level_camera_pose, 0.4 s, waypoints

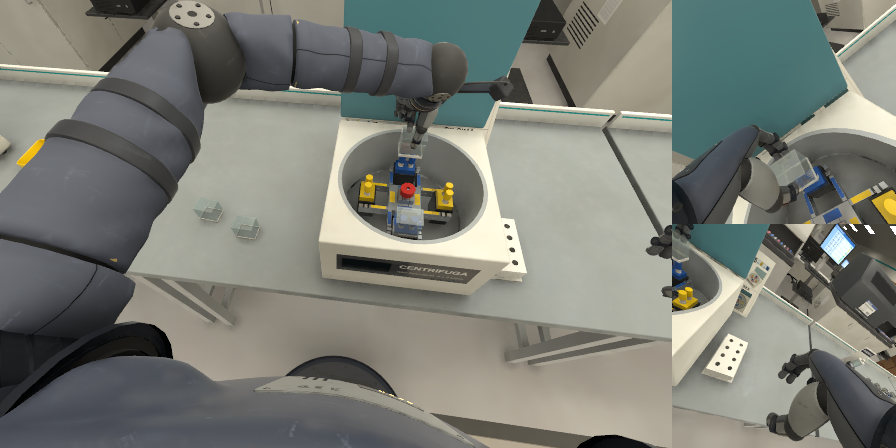R 480 386 162, 0 100 0, 35 0 94, 50, tips 15 14 124, 24 78 125, 6 80 125, -10 41 66, -22 39 59. L 171 428 494, -2 100 -1, -12 -2 -99, 35, tips 15 -22 124, 24 -71 126, 6 -72 125, -10 -43 56, -22 -42 50. Base. Camera 665, 0 85 53, 100 0 0
R620597290500600500535500594050t500500500i500500500m500500500r500500500l500500500 L543607373498600499488498401035t500500500i500500500m500500500r500500500l500500500 B500500500

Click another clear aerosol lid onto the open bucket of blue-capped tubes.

Rt500499500r500500499 L542609373501600499487500401020t503478494i499512497m500511497l501500501
